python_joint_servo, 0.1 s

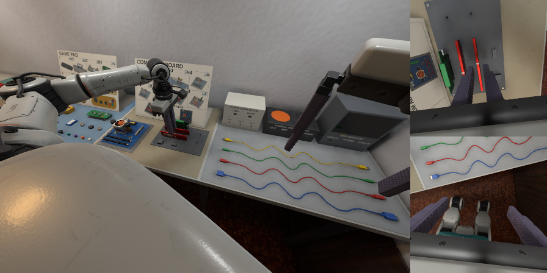R joints 122 21 -90 99 122 -97 80, 370 -46 296, 0 0 -100, 0 -100 0, 128. L joints 58 79 -59 103 -95 91 -47, 403 450 64, 0 0 -100, -93 -37 0, 20. Torso joints 352. Head 38 46. Camera 133 49 496, 54 42 -73, 61 -79 0
right.servo_j([2.133, 0.371, -1.564, 1.727, 2.124, -1.690, 1.392])
right.gripper.move(0.128)
left.servo_j([1.016, 1.387, -1.033, 1.792, -1.665, 1.585, -0.813])
left.gripper.move(0.020)
torso.move(0.352)
head.move(0.659, 0.811)

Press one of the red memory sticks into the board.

left.servo_j([0.980, 1.380, -1.052, 1.779, -1.685, 1.533, -0.819])
head.move(0.657, 0.811)
